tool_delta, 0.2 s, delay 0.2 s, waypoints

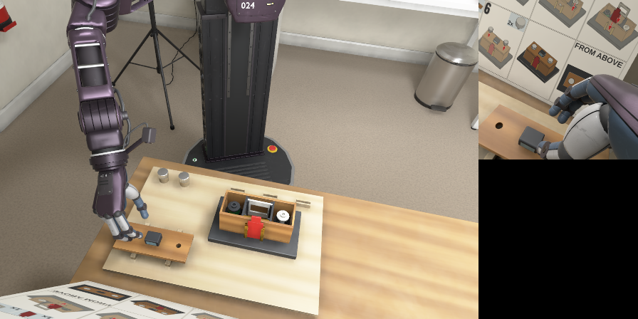R -163 560 358, 39 92 -7, -19 0 -98, 30, tips 13 18 104, 20 61 105, 5 61 105, -8 34 55, -18 33 50. Camera 649, 3 73 69, 100 -4 0

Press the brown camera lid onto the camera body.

R501499535500500500499t500500500i500500499m500500500r500500500l501500500
